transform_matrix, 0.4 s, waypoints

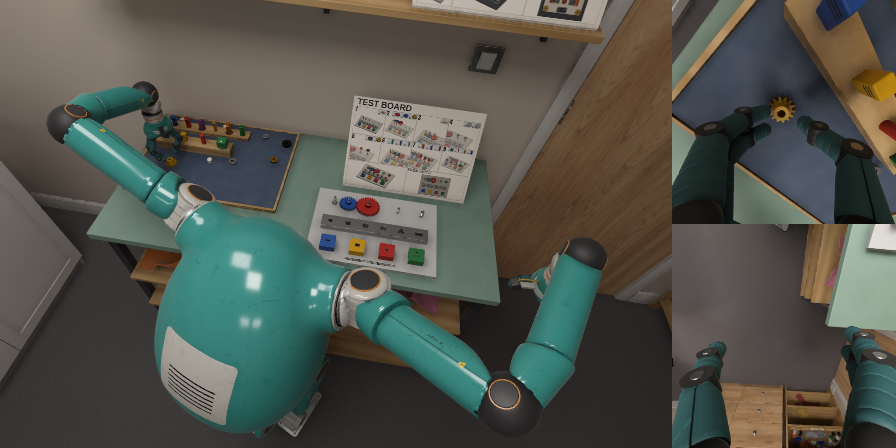R 272 -555 1013, 0 0 -100, 89 46 0, 126, tips 0 -75 146, 12 74 147, -12 74 147. L 334 617 860, 1 0 -100, 92 -39 1, 28, tips 0 23 145, 12 -22 146, -12 -22 146. Base. Camera -286 -327 1824, 54 25 -80, 49 -87 5
right matrix: -0.458 0.889 -0.001 0.272 0.889 0.458 0.003 -0.555 0.003 0.001 -1.000 1.013; gripper: 0.126; thumb: 0.000 -0.075 0.146; index: 0.012 0.074 0.147; middle: -0.012 0.074 0.147
left matrix: 0.389 0.921 0.007 0.334 0.921 -0.389 -0.002 0.617 0.001 0.007 -1.000 0.860; gripper: 0.028; thumb: 0.000 0.023 0.145; index: 0.012 -0.022 0.146; middle: -0.012 -0.022 0.146
base: 0.000 0.000 0.000

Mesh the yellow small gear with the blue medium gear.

left matrix: 0.389 0.921 -0.003 0.333 0.921 -0.389 -0.005 0.617 -0.006 0.000 -1.000 0.839; index: 0.012 -0.023 0.146
